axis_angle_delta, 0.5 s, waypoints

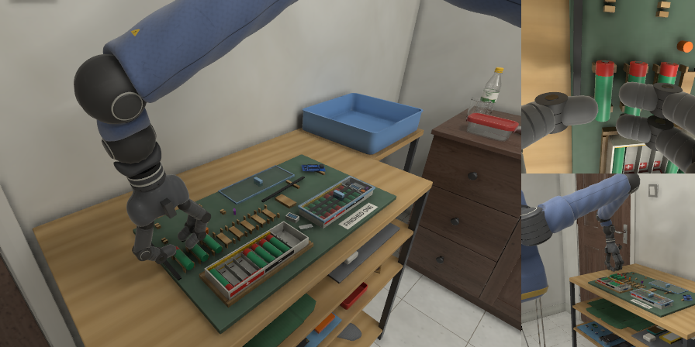R 755 76 58, -1 -20 -98, -4 -98 20, 16, tips 0 -20 159, 15 18 160, -15 18 160. Base. Camera 288 308 520, 61 -61 -50, -70 -71 1

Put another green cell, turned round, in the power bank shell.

position: 0.0 -0.2 -2.9; rotation: -0.84 -0.53 0.14 0.3; gripper: 1.6; thumb: 0.0 0.0 0.0; index: 0.0 0.0 0.0; middle: 0.0 0.0 0.0
base: 0.0 0.0 0.0
